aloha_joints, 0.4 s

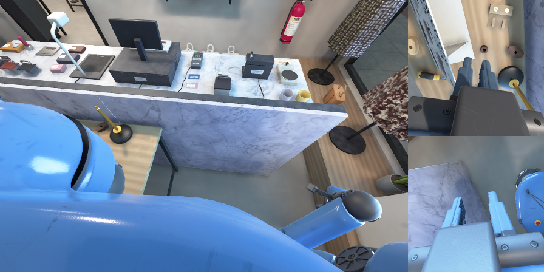R joints 40 -11 139 0 -110 55, 311 -414 1005, 23 -20 -95, -97 6 -25, 39. L joints 80 62 59 0 -112 -1, 199 869 1192, 4 17 -98, 98 -21 0, 15. Torso joints 750. Base. Head 18 60. Camera 89 19 1659, 48 16 -86, 31 -95 0
[1.388, 1.083, 1.038, 0.007, -1.948, -0.023, 0.16, 0.699, -0.199, 2.432, -0.005, -1.925, 0.956, 0.41, 0.750, 0.000, 0.000, 0.000, 0.315, 1.047]

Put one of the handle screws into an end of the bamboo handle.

[1.388, 1.083, 1.040, 0.006, -1.950, -0.023, 0.16, 0.699, -0.199, 2.432, -0.005, -1.925, 0.956, 0.41, 0.750, 0.062, 0.024, 0.022, 0.313, 1.047]
